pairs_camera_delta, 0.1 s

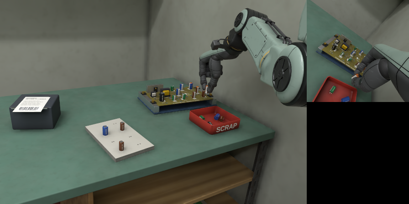R 187 -54 901, -6 91 42, -37 -41 83, 0, tips 19 42 148, 22 68 150, 8 53 79, -13 50 71. Camera 1177, 5 -92 -38

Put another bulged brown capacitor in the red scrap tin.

position x=+13 y=+28 z=-35 rotation rx=-0.1 ry=-10.3 rz=-3.9 grip=+1 thumb thumb_x=+2 thumb_y=+12 thumb_z=-4 index index_x=+2 index_y=-11 index_z=-4 middle middle_x=+0 middle_y=+1 middle_z=-3 ring ring_x=+0 ring_y=+1 ring_z=-3
